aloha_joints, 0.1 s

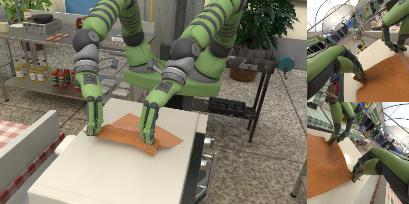R joints -29 55 -36 63 -131 -28 119, 877 -75 308, 26 0 -97, 81 54 22, 1, tips 15 30 146, 25 45 145, 6 46 144. L joints -16 47 -6 69 -40 17 28, 876 90 320, 27 -5 -96, -95 16 -28, 0, tips 14 -31 146, 24 -46 145, 6 -46 145. Torso joints 501. Camera 1397 217 722, -85 -20 -48, -26 97 5
[-0.286, 0.826, -0.110, 1.209, -0.698, 0.297, 0.492, 0.00, 0.014, -0.031, 0.146, 0.024, -0.046, 0.145, 0.006, -0.046, 0.145, -0.504, 0.962, -0.633, 1.091, -2.284, -0.497, 2.070, 0.01, 0.015, 0.030, 0.146, 0.025, 0.045, 0.145, 0.006, 0.046, 0.144, 0.501]

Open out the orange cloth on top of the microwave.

[-0.221, 0.932, 0.052, 0.926, -0.590, 0.680, 0.313, 0.00, 0.016, -0.044, 0.145, 0.021, -0.036, 0.141, 0.006, -0.041, 0.142, -0.487, 1.017, -0.690, 0.970, -2.324, -0.642, 2.166, 0.00, 0.016, 0.044, 0.145, 0.021, 0.036, 0.140, 0.006, 0.041, 0.141, 0.501]
